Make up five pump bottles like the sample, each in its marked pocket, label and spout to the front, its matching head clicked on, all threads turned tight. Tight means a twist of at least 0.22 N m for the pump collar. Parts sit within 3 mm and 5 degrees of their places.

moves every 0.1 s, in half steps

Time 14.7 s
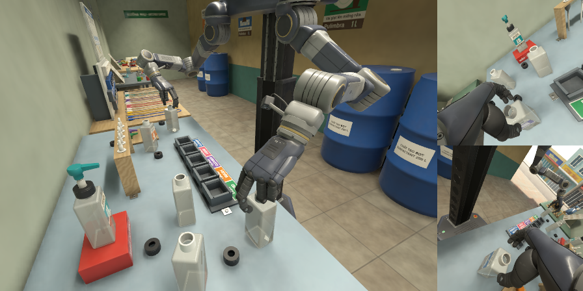C528 R436567496501600500578500437067t515507625i524589626m506588625r490540565l479539559e457533569 L520572329501600500586499551053t515485624i524417626m506417625r490460565l479461559e600533391

R501548502t500501500i500497500m500496500 L501530502t500497500
R501546502t500502500i500496500m500495500 L501516502t500497500i500505500m500505500e501502504
R501532502t500503500 L503508501t500497500i500505500m500505500
R501518502t500503500i500496500m500495500 Lt500496500i500506500m500505500
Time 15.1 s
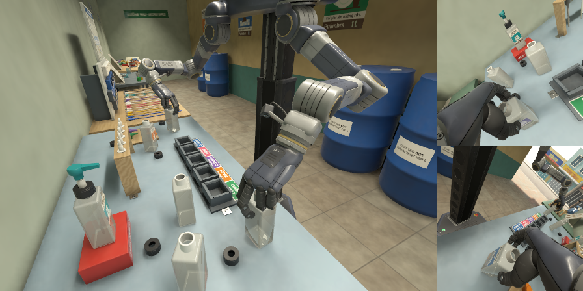C528 R436576497501600500578499438060t515510625i524585626m506583625r490540566l479539560e460536568 L520577329501600500586499551042t515481625i524424626m506424625r490460566l479461560e600535392

R501508502t500503500i500496500m500495500 Lt500501500i500506500m500499500
Ri500496500m500495500 Lt500496500i500502500m500501500
Rt500503500i500495500m501500500 Lt500489498i499504499m500504499r500500498l500500498
Rt500498500i500495500 Lt501482496i499506498m500508498r500500497l501500497
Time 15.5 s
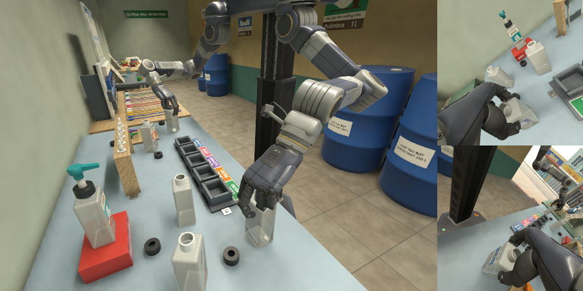C528 R436577497501600500578500438054t515511625i524580626m506580625r490540566l479539560e460536567 L520577329501600500586499551040t515481624i524426626m506425625r490460565l478461559e600535392

Ri500499500m500501500 L501498502t501482496i499508498r500500497
Rt500506499i500498499m500496499r500500499l500500499 L501496502t501482496i499510498m499509498r500500497l501499497
Rt501514499i499495499m500493499r500500497l500500497 L499492504r500500497
R503496501t501519498i499491499m500491498l501500497 L494484514r500500497l500500498
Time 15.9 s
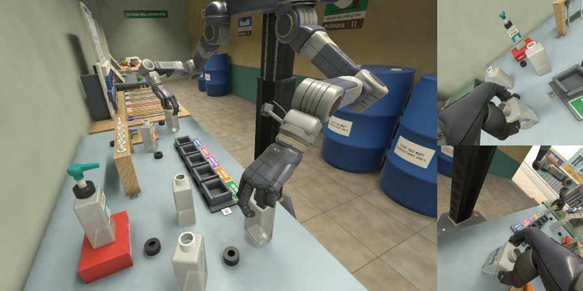C528 R436577497501600500578500438053t515512624i524579625m507579625r490540565l479539559e460536567 L520576329501600500586499551039t515480624i523426625m506425625r490460562l479460555e600535392

R502492499t501517498r500500497 L484476530r500500497l500500498
R507488489498504501500t501518498i499490499m499490498r500500497l501501497 L470466558500502500500
R514484472498508501500r500500497 L454458581501504502500r500499497l500499498e500502500
R527478446500516500500r500500497l500500498e487504485 L445458599500506500500e494502495
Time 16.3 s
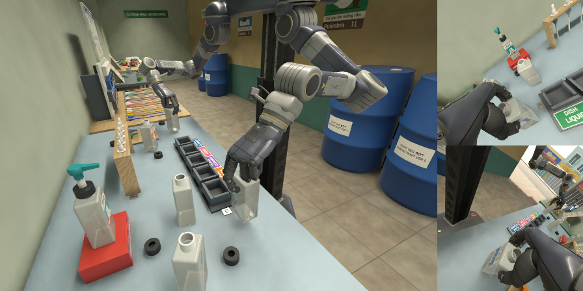C528 R438574492501600500575499434051t515512625i523578625m506578625r490540561l479540555e460537567 L512569343500600500587500550039t515480624i523426625m506426625r490459558l479459553e601535392

R536470422500522500500r500500497l500500498 L441464606500506500500e483504493
R542468405500526500500 L438476609500504500500r500499499l500499498e472510492
R546468398500528500500t500518497r500501498l500501498 L438488611502504499500e464514490
R549470395500528500500 L436496612502506499500e455518489
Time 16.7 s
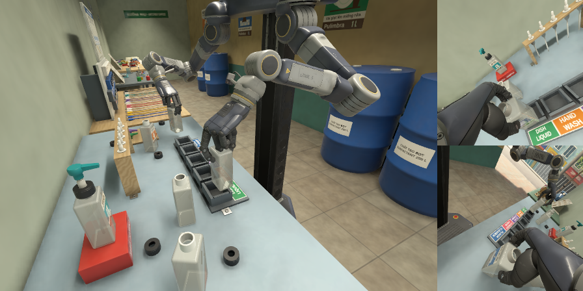C528 R447567471501600501561500421051t515512625i523578625m506578625r491541558l479540553e455538559 L498564367501600500589499546039t515480624i523426625m506426625r490458557l478458551e595537391

R549474395498530501500 L437498614500506500500r499499499e446518488
R546482400498528501500i500491499r499501499l500501499 L437498614500506500500e435516485
R543492409498526501500 L437498614501506502500e424516486
R533498431498520501500 L442500610501506502500e419514489
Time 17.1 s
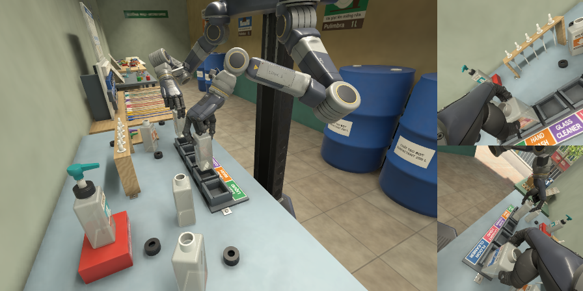C528 R457565450501600501544500410051t515512624i524578625m506578625r490541557l478542552e447539546 L484564391500600500591500542039t515480624i523426625m506426625r490458556l478458551e582541388

R520502458498512501500r500501499l500500499 L449502600500504500500e421510495
R509502482499506503500 L465502576e439506498
L482502550500502500500
R503498501498500501500 L494500523
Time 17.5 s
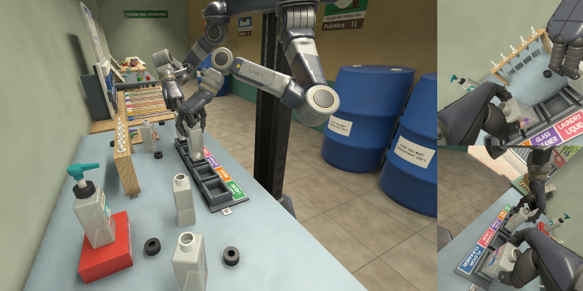C528 R458565446500600500541500409051t515512624i524578625m506578625r490542556l478542551e446540541 L477565404501600500591499541039t515480624i523426625m506426625r490458556l478458551e569543387

L500500508
hold
hold
L500498500
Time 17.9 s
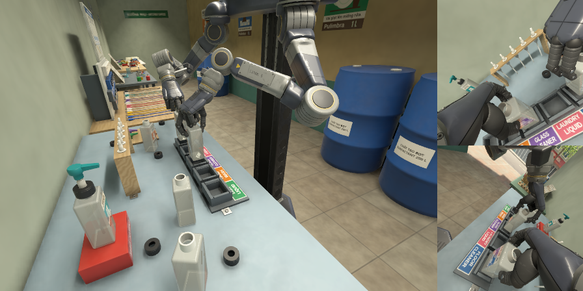C528 R458565446500600500541500409051t515512624i524578625m506578625r490542556l478542551e446540541 L477565405501600500591500541039t515480624i523426625m506426625r490458556l478458551e568543387

hold
R502502499 L502502499
R505506496 L502506499
R505516496 L502514499
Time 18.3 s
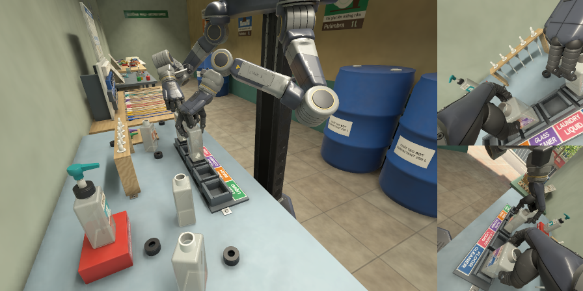C528 R459566446500600500541500409051t515512624i524578625m506578625r490542556l478542551e447540541 L477566405501600500591500541039t515480624i523426625m506426625r490458556l478458551e568543388

R504526499 L502526499
R503534501 L503534501
R501534502 L501534504
R501528502 L503528501
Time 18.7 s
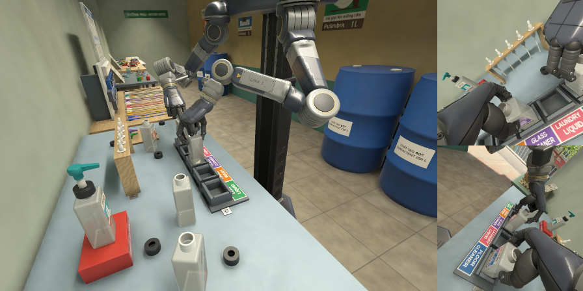C528 R459573446500600500541500409051t515512624i524578625m506578625r490542556l478542551e450543542 L477573405501600500591499541039t515480624i523426625m506426625r490458556l478458551e571546391

R501518502 L502518499
R503508501t500509499i500495499m500496499 Lt500491499i500505500m500505499
R503498501t500499500i500499500m500499500 Lt499500500i500501500m500501500
Rt500499500i500502500m500502500 L503496501t500501500i500498500m500498500
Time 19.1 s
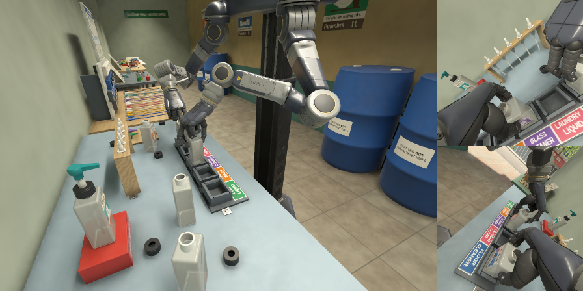C528 R459575446500600500541500409054t514510624i524578625m506578625r490542556l478542551e451544542 L477575405501600500591500541041t515482625i524426626m506425625r490458556l478458551e572547392

Rt500498500i500503500m500503500 Lt500502500i500497500m500497500
R500488500t500497500i500504500m500504500 L501490502t500503500i500496500m500496500
R501474502t500493500i500509500m500508500r500499502l500499501 L501476502t500508500i500493500m500493500r500501502l500501501
R490460501500504500500i500509500m500508500r500498503 L501458489500492500500i500493500m500493500r500500503l500501504e482486483
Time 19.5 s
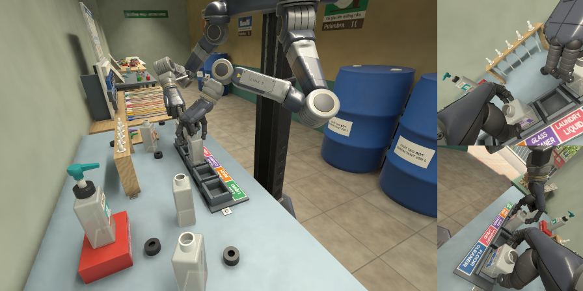C528 R459571446500600500540500409066t514505624i524586625m506585625r490541557l478541551e450543542 L477571405501600500591499541053t515487625i524419626m506419625r490458557l478459551e571546391

R466450500500512500500t500497500i500506500m500506500r500499506l501498505 L501444468500478500500t500506500i500494500r500501503l500501503e474480477
R435458499500524500500i500503500m500504500r500499504l501499504 L501448441500460500500t500505500i500496500m500496500r500501506l501501505e469482480
R404476501500536500500 L498466413500440500500e466488485
R387492500500544500500t501499500i500502500m500502500r500500502l500500502 L498482392500426500500t500504500i500497500m500496500r500501504l500499503e463488488
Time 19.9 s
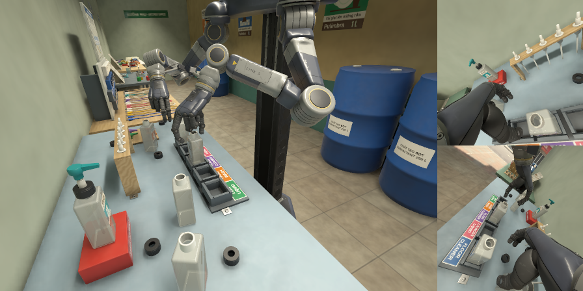C528 R442564445500600500520500402072t514503624i524590625m506590625r490540562l478540556e446539542 L476562390500600501571499571064t515493625i524414626m506414625r490459563l478460557e565543387

R383500501500544500500i500501500r500500502 L497488384498420501500i500497500r500500502l500500502e457484488
R401502499500536500500r500500502l500500502 L499494381498418501500t500504500i500496500m500496500r500500502e452480486
R431500500500526500500r500500502 L500496379498416501500r500500502e445474484
R463500501501516502500r500500502l500500502 L499500383497418499500i500498500l501500501e441472487
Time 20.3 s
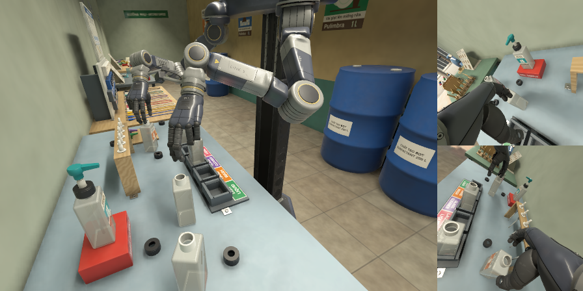C528 R423564445501600500496500400074t515502624i524591625m506591625r490540565l478539558e443537541 L476561363500600501516499599072t515497625i524410626m506410625r490460566l478460558e555538384

R486498502r500500502 L499508389497424499500l501500501e441470491
Rl501500501 L501514410498438501500e450474495
R503498501l501500501 L501516437498456501500l500501501
L501512464498476501500
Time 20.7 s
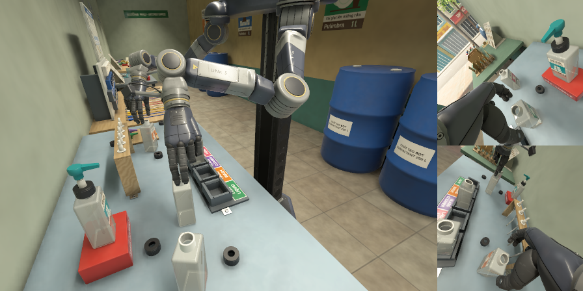C528 R422564445500600500495500400074t515502624i524591625m506591625r490540566l479539559e443536541 L475564346500600501475499597073t515497625i524409626m506409625r490460566l479461560e545533382

R503500501
L502500499498498501500
hold
L503500501
hold
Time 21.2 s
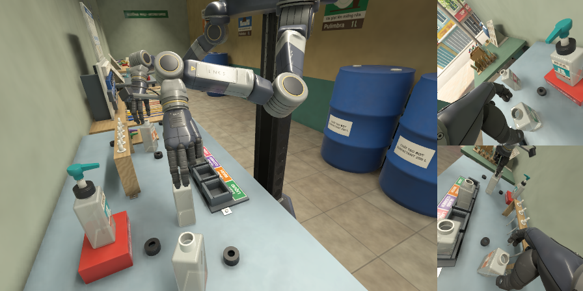C528 R422564445500600500495500400074t515502624i524591625m506591625r490540566l479539560e443536541 L475565345500600500473500596073t515497625i524409626m506409625r490460566l478461560e544533383

hold
L502500499
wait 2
L503498501
hold
L503500501t500498500i500502500m500501500
L503510501t500496500i500501500m500502500r500500499l500500499
L503522503t500499500i500501500m500501500r501500500
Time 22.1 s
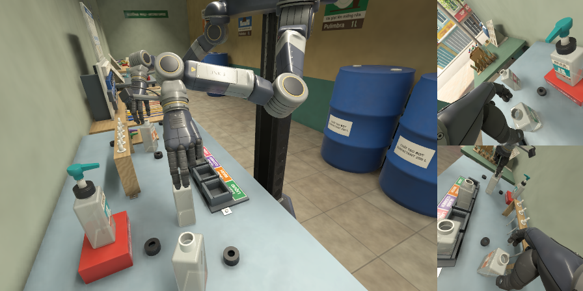C528 R422564445500600500495500400074t515502624i524591625m506591625r490540566l479539560e443536541 L475566345500600500473500596070t515495625i524410626m506410625r490460566l478461560e544533383

L503536503500502500500t500495500i500502500m500503500r500500499
L501546502t500497500i500503500m500504500r500500501l501500500
L503542501t500496500i500504500m500505500
L503528501t500496500i500504500m500505500
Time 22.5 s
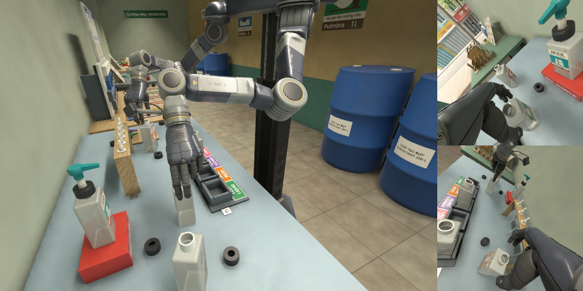C528 R422564445500600500495500400074t515502624i524591625m506591625r490540566l479539560e443536541 L475574345500600500474500597063t515492625i524413626m506414625r490460566l479461559e545537385

L503516501i500504500m500505500
L503506501t500496500i500504500m500505500
Lt500496500i500504500m500505500
Lt500501500i500505500m501500500
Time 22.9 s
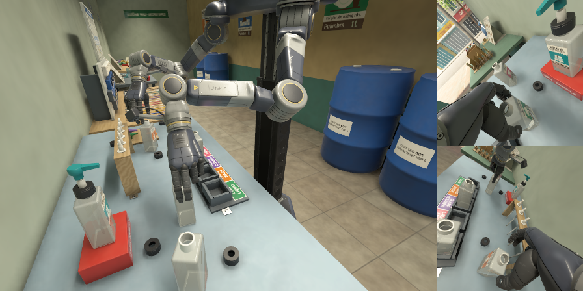C528 R422564445500600500495500400074t515502624i524591625m506591625r490540566l479539560e443536541 L476577345500600500474500597055t515488625i524418626m506419626r490460567l479461559e546538386

L501500502i500505500
Lt500500499i500500499m500501500
Lt501491499i500501499m500505499r500500499
Lt501484498i500504499m500508498r500500497l500500498
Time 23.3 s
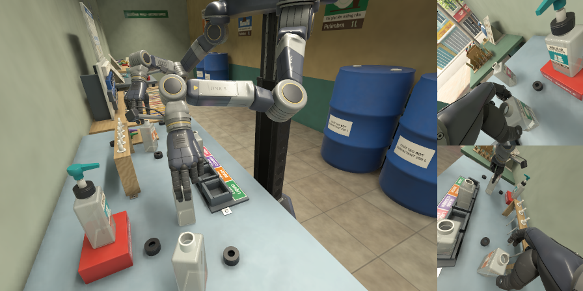C528 R422564445500600500495500400074t515502624i524591625m506591625r490540566l479539560e443536541 L475577345500600500474500597053t515489624i524420625m506420625r490460566l479461559e545538386

L502496499t501482498i499508500m500509498
L503492501500502500500r500500497l501500497
L505486503500510500500t501482498i499510499m499510498r500500497
L508482506500522500500r500500497l501499497e524498490
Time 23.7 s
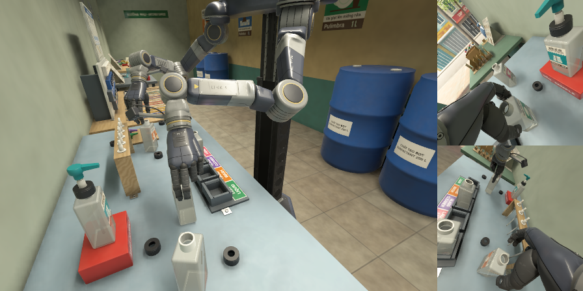C528 R422565445500600500495500400074t515502624i524591625m506591625r490540566l479539560e443536541 L476576345500600500477500597051t515487624i523421625m506421625r490460563l479461556e546538386

L514476510500544500500r500500497e548502487
L517470516500564500500e568508491
L520468519500576500500i500508499r500500497l500500498e578508495
L520468519500582500500e581504498
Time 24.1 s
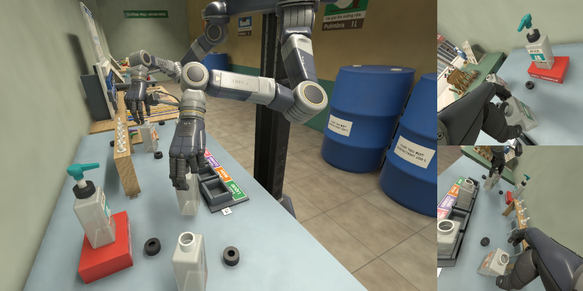C528 R422564445500600500495500400074t515502624i524591625m506591625r490540566l479539560e443536541 L478571348500600500513500599051t515487624i523421625m506421625r490460560l479460554e560539384

L521470521502586499500e577498499
L521474521502586499500t500482498r500499498l500499499e571494499
L520482519501584502500e565490499
L520490519501584502500
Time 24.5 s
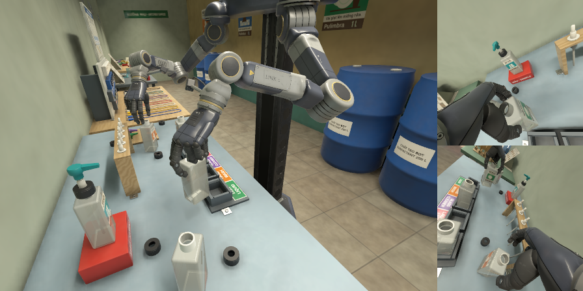C528 R422565445500600500495500400074t515502624i524591625m506591625r490540566l479539560e443536541 L482565352501600500570500572051t515487624i524421625m506421625r491460557l479460552e576538384

L522492518502584499500i499508499r499499499l500499499
L522496518502584499500
L520498519503584501500
L520498519503586501500r500498499
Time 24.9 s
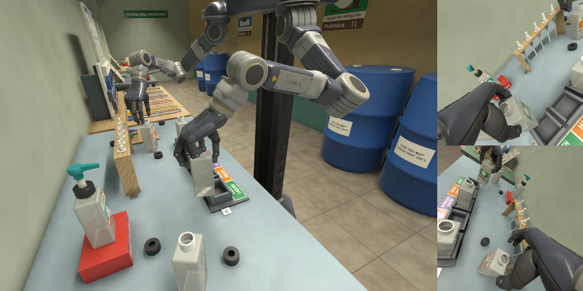C528 R422564445500600500495500400074t515502624i524591625m506591625r490540566l479539560e443536541 L487564356501600500600499509051t515487624i523421625m506421625r490459556l478458551e583534382

L520498519500586500500
L521498521500584500500e475470474
L521498521502584499500e466466471
L520498519502584499500e458468471
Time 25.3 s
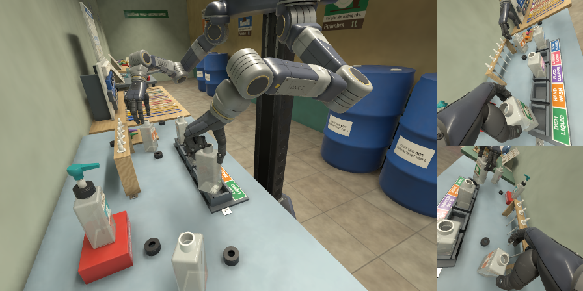C528 R422564445500600500495500400074t515502624i524591625m506591625r490540566l479539560e443536541 L492564360500600500585500448051t515487624i523421625m506421625r490457556l478458551e579529378

L519500519500582500500e452470475
L518500517500574500500e454472479
L513502515502554499500e464478486
L509502510500534500500
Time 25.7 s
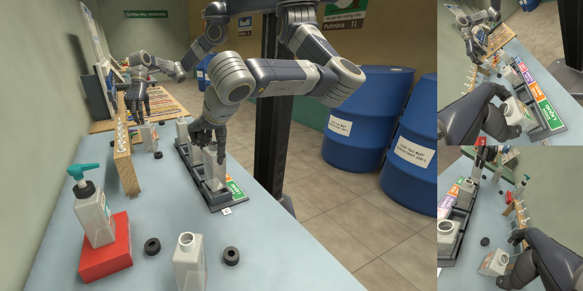C528 R422564445500600500495500400074t515502624i524591625m506591625r490540566l479539560e443536541 L495564363500600500551500414051t515487624i523421625m506421625r490457556l478458551e571523374

L506500505499516498500
hold
L501500502500500500500
hold
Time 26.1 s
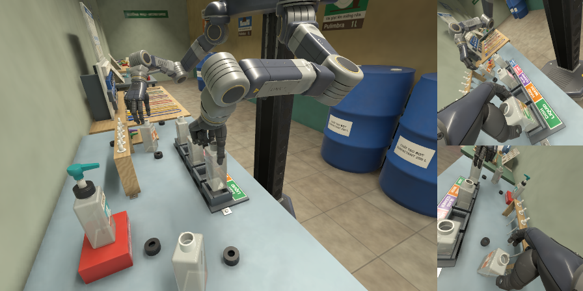C528 R422564445500600500495500400074t515502624i524591625m506591625r490540566l479539560e443536541 L495565364500600500541500409051t515487624i523421625m506421625r490457556l478458551e569523373

R501500502t500501500
R503510501t500506500i500498500m500497500r500500499l500500499 L503502503
R503522501500496500500t500502500m500498500r500500499l500499500 L504510505
R503536503t500506500i500497500m500497500l500500499 L503522503
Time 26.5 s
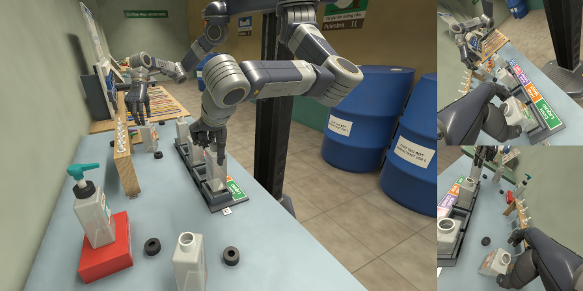C528 R422567445500600500496500400069t515506624i524590625m506589625r490540566l479539559e444537541 L496566364500600500541500409051t515487624i523421625m506421625r490457556l478458551e570523373

R501546504i500496500m500496500r500500501l500500501 L501530504
R501544502t500505500i500495500m500495500 L501534504
R503532501t500505500i500495500m500495500 L503532501
R503518501t500505500i500495500m500495500 L503524501
